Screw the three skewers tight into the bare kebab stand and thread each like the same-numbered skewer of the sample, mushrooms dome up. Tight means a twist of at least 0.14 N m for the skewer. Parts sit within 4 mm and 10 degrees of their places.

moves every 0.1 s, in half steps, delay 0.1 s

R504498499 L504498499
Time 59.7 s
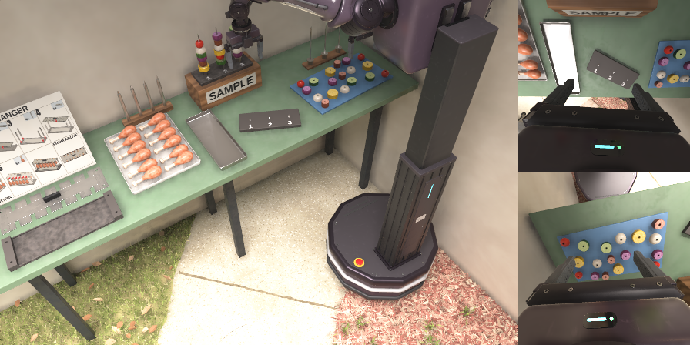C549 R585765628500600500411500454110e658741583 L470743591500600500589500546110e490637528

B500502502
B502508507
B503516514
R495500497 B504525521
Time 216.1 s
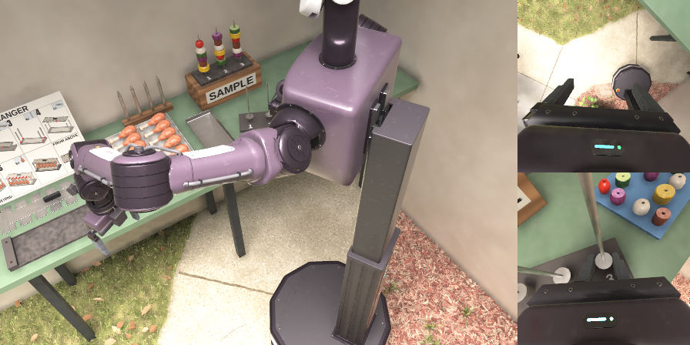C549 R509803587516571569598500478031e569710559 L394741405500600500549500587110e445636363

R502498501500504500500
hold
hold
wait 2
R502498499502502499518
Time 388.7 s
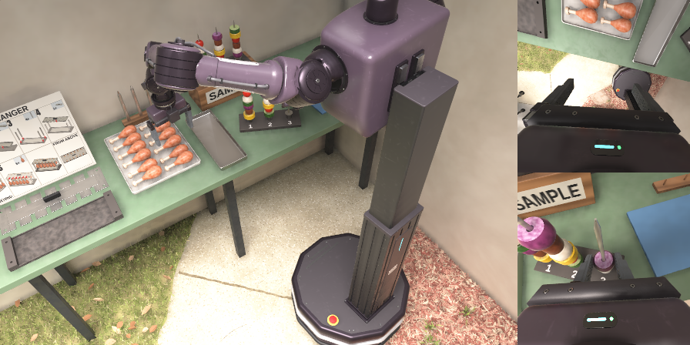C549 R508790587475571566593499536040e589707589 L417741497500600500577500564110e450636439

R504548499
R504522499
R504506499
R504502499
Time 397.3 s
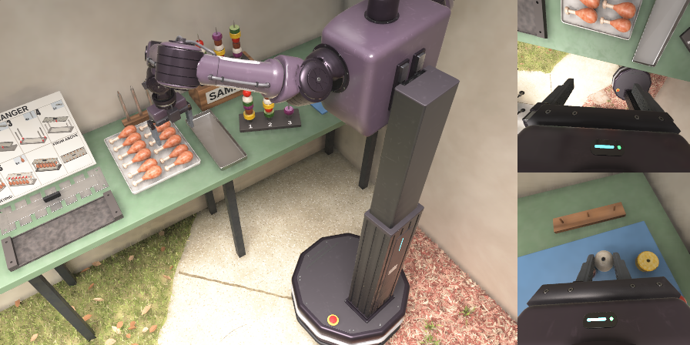C549 R576794653473570566593500537034e638682593 L417741497500600500577500564110e450636439

R430446406e499486504
R430448406e491494506
R432448404
R432448404
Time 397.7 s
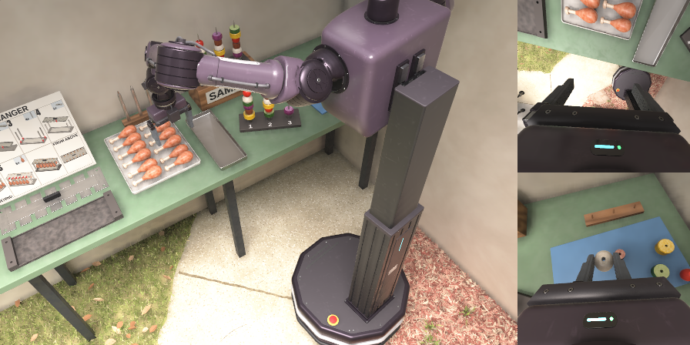C549 R561782633474570566593500537034e639679593 L417741497500600500577500564110e450636439

R434448405
R438452413
R442456420498500501500
R448462427e462562495
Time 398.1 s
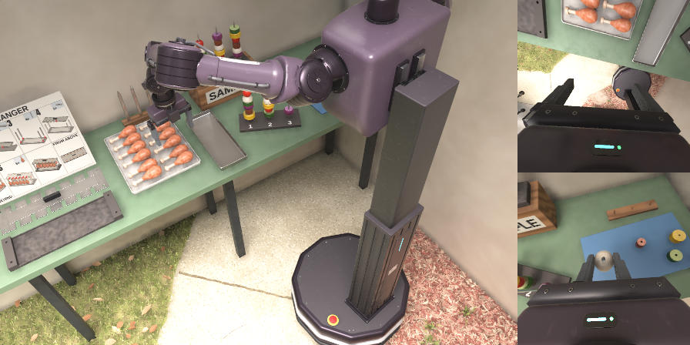C549 R546770612473570566593500537034e633682595 L417741497500600500577500564110e450636439

R457466437
R463470444
R463470445
R449462437
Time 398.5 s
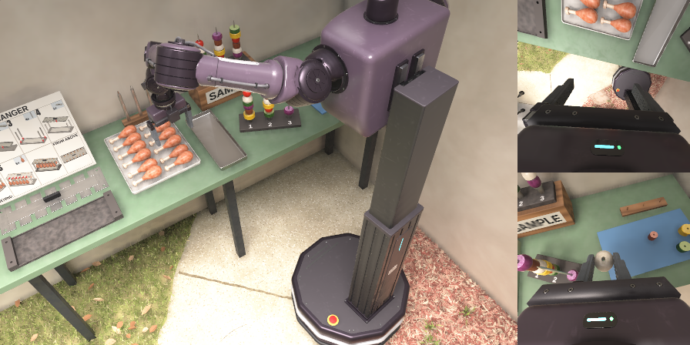C549 R535763598473571565593501537034e628699591 L417742497500600500577500564110e450636439

R434460428502502499500
R421468442
R418478461
R435490482
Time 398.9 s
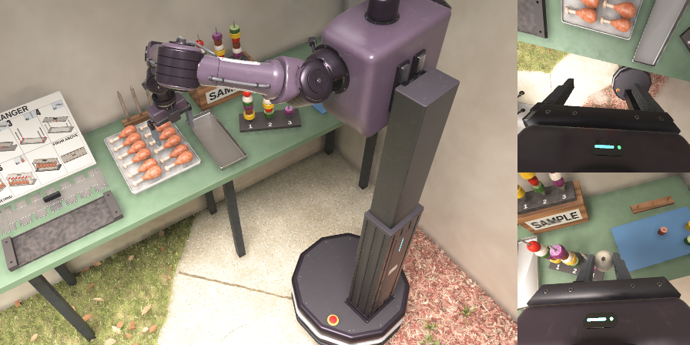C549 R521755584474571566593500536034e616723575 L417741497500600500577500564110e450636439

R460498496
R485500500
hold
hold
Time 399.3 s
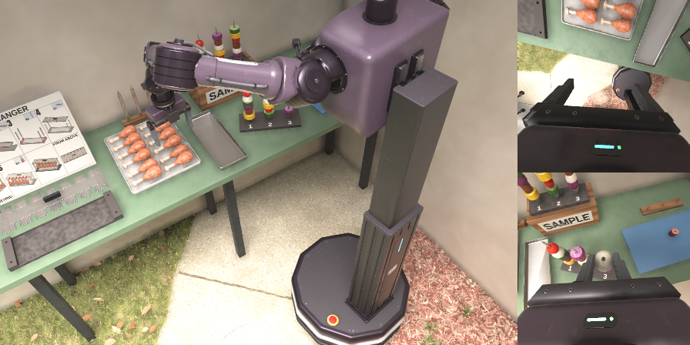C549 R510754581474571566593500536034e605725573 L417742497500600500577500564110e450636439

hold
R498504509
R494508518
R496514524
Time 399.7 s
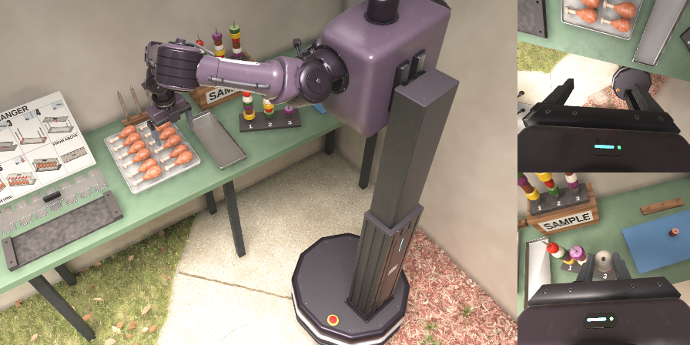C549 R510754582474571566593500537034e605725574 L417741497500600500577500564110e450636439

R496520524
R500528515
R503538505
R502558499
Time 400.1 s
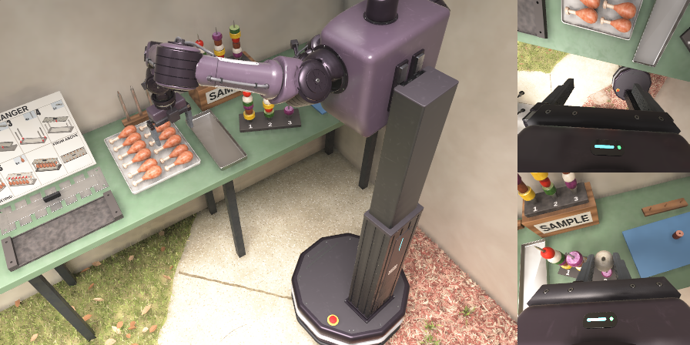C549 R508759587474571566593500536034e604721578 L417741497500600500577500564110e450636439

R501578498
R501590498
R501594498
R503590497
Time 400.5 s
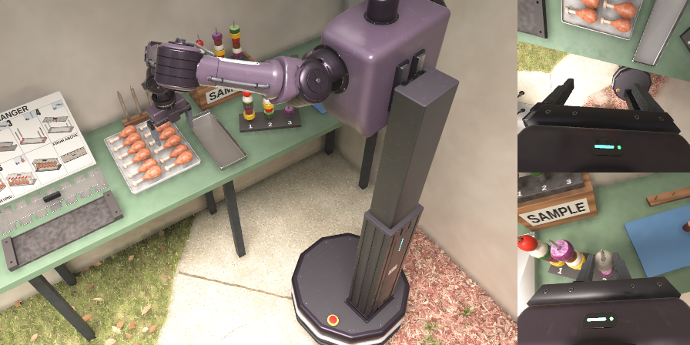C549 R508776587474570566593500536034e597712587 L417741497500600500577500564110e450636439

R503578497
R504552499
R504526499
R504510499
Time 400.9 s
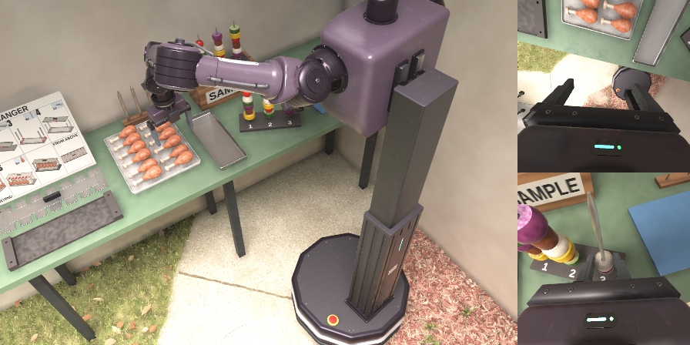C549 R508793587474570566593500536034e588707588 L417742497500600500577500564110e450636439

hold
hold
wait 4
R504500499500500500519
hold
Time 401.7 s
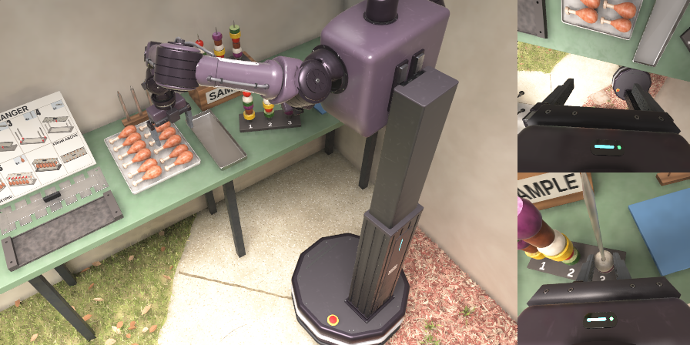C549 R508794587474571566593500537034e587707588 L417741497500600500577500564110e450636439

hold
hold
hold
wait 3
R509494487
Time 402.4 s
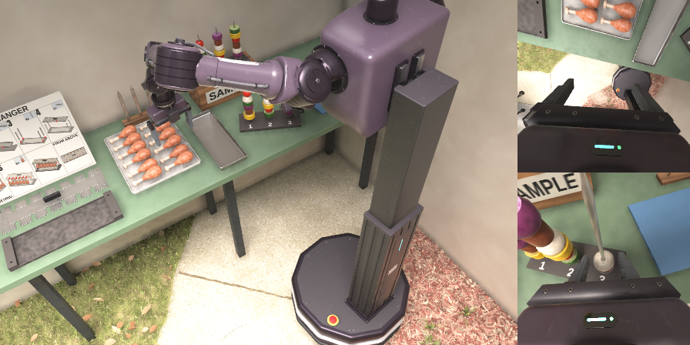C549 R508794587474571566593500537053e587707588 L417741497500600500577500564110e450636439

R517488471
R529484453
R544482445500502500491
R567488462500506500500
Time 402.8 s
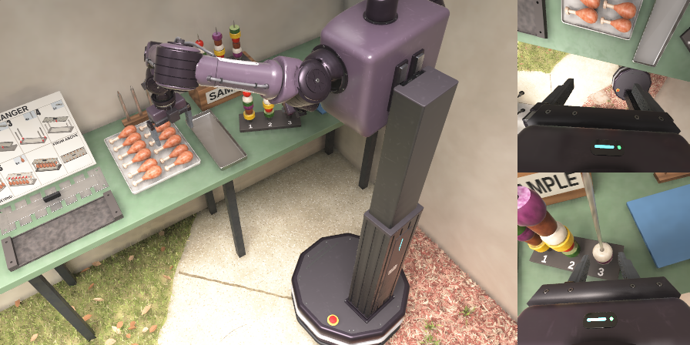C549 R512792581474571566593500537053e590709588 L417741497500600500577500564110e450636439

R585496493500508500500
R590504535500508500500
R584508571500508500500
R576510594500508500500
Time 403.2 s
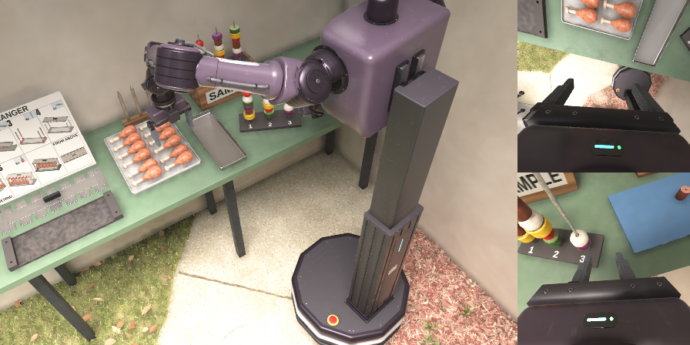C549 R528791579477571567595500532044e600707591 L417741497500600500577500564110e450636439

R567508609500508500500
R564506612499506498500e526426530
R564506612499506498500e528434522
R566506611500508500500e542452512
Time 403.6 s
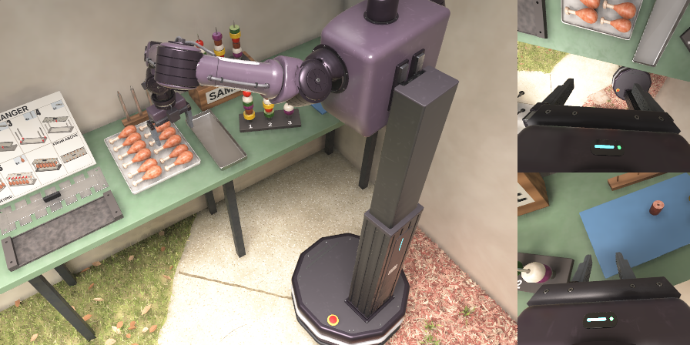C549 R543793602481571568596500527044e606690599 L417742497500600500577500564110e450636439

R566506613500508500500e564476500
R566506611500506500500e578496488
R563506610500506500500e574504483
R559506602e552508485
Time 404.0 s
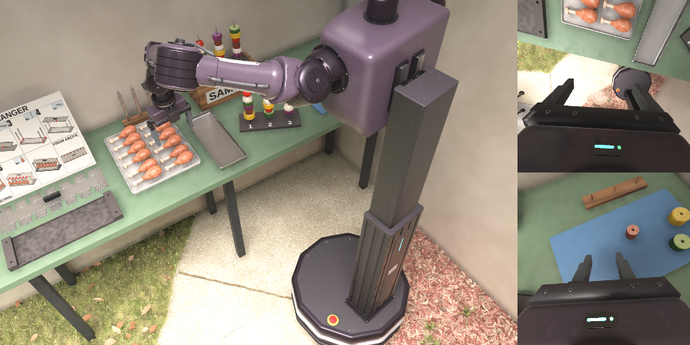C549 R557795627485571569598500521044e619683600 L417741497500600500577500564110e450636439

R552508590502504501500
R537506563502504501500
R519504534500502500500
R510500516
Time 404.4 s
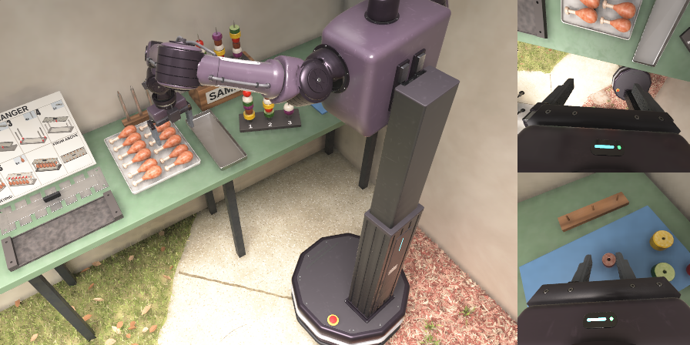C549 R568797647487571570598500518044e627684597 L417741497500600500577500564110e450636439

hold
hold
hold
R501510498
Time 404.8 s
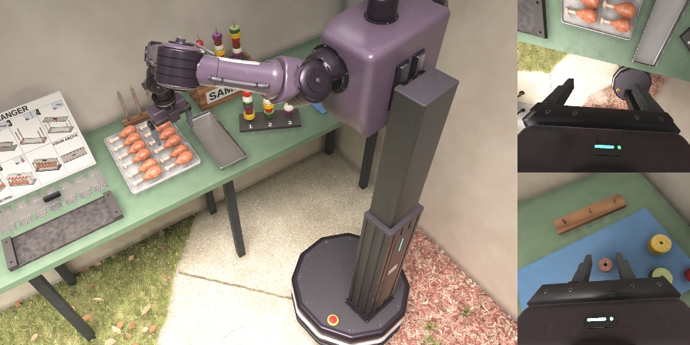C549 R569797649488571570598500518044e627684597 L417741497500600500577500564110e450636439

R501524498
R504536499
R503542497
R501532498
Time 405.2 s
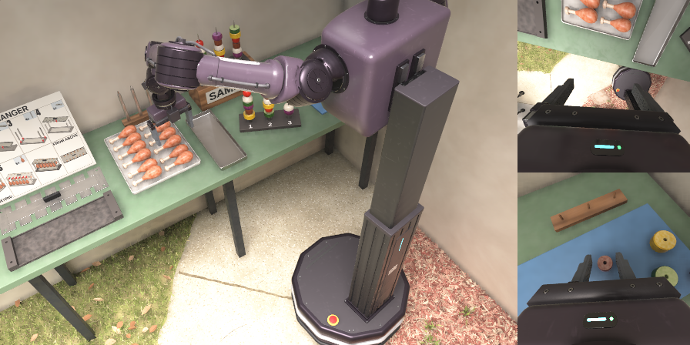C549 R569802649488571570598500518044e624687597 L417741497500600500577500564110e450636439

R501518498
R501508498
hold
hold
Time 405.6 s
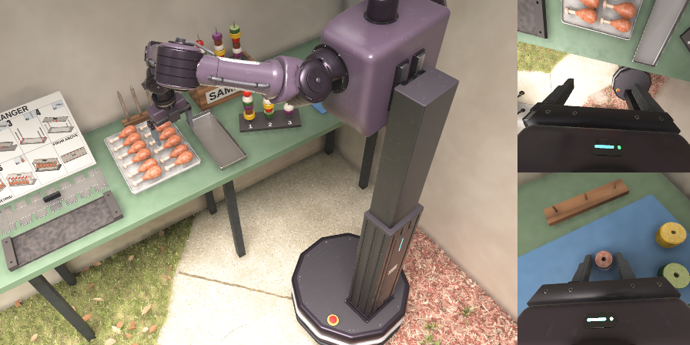C549 R569807649488571570598500518044e621690597 L417741497500600500577500564110e450636439

R502498499500500500479
hold
hold
hold
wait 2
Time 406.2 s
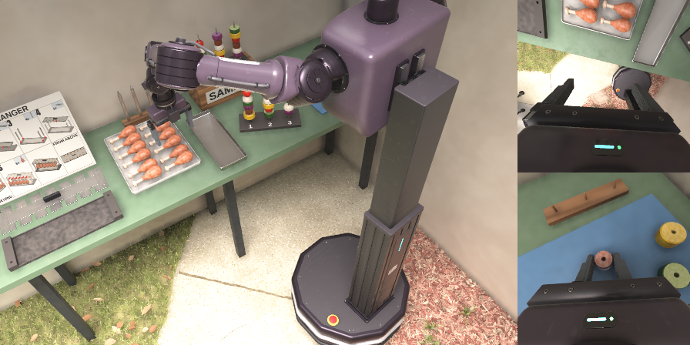C549 R569807649488571570598500518030e621690597 L417741497500600500577500564110e450636439

hold
hold
R501498498500500500493
hold
R502498499500500500504
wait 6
R499486498501500502500
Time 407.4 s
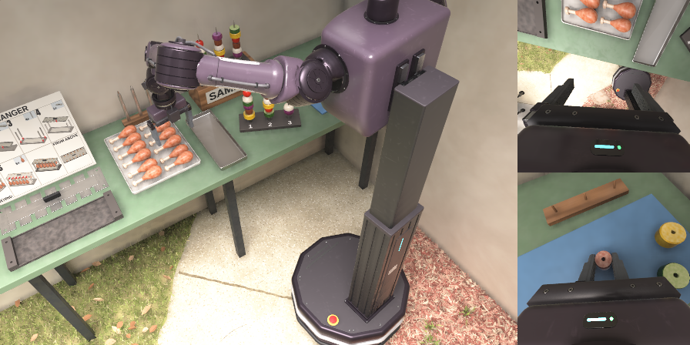C549 R569807649488571569598500518029e621690597 L417741497500600500577500564110e450636439

R499470496
R494452485
R482438470500498500500
R466434447
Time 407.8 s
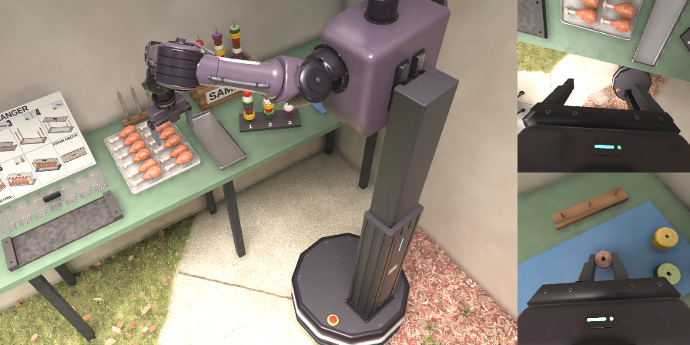C549 R568799647487571569598501518029e625687597 L417741497500600500577500564110e450636439

R452436426500496500500
R441436414500494500500
R437438407500494500500
R436440405500494500500
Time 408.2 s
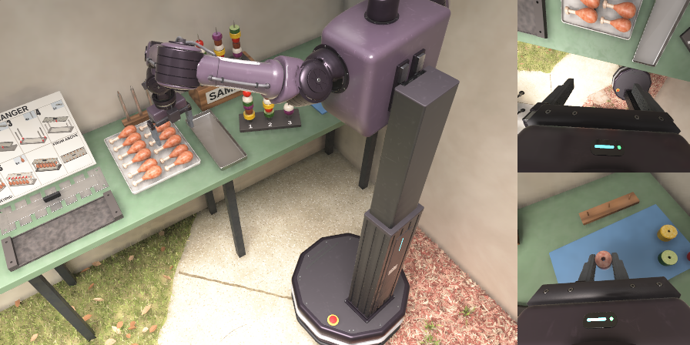C549 R557785630485571569598500521029e629682597 L417741497500600500577500564110e450636439

R439442406500494500500
R448448418
R455456431500496500500
R459460436502496499500
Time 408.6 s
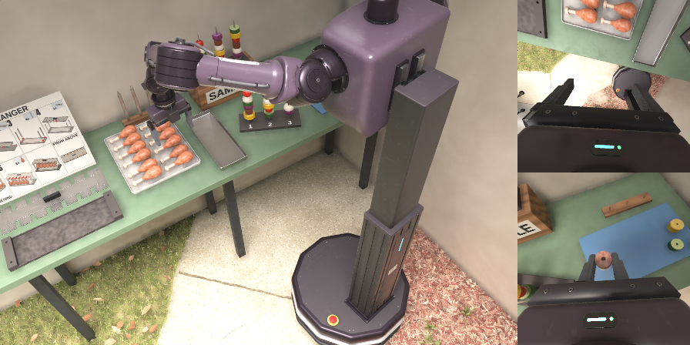C549 R543772611482571568597500525029e626687597 L417741497500600500577500564110e450636439

R459462438502496499500
R462462440500496500500
R462460442
R452456434502496501500
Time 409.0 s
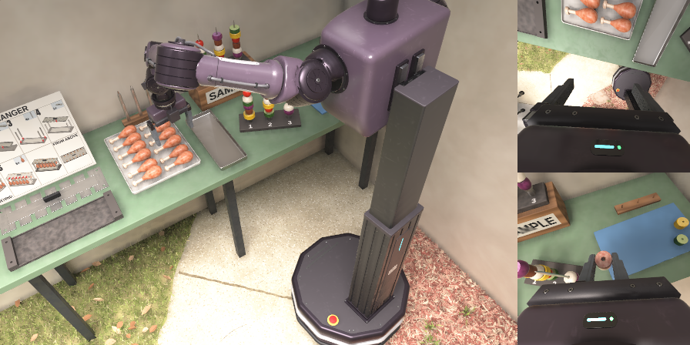C549 R534764597480571567596500529029e624707587 L417741497500600500577500564110e450636439

R437452425502494501500
R423458435500494500500
R420474455500492500500
R432486476501492502500
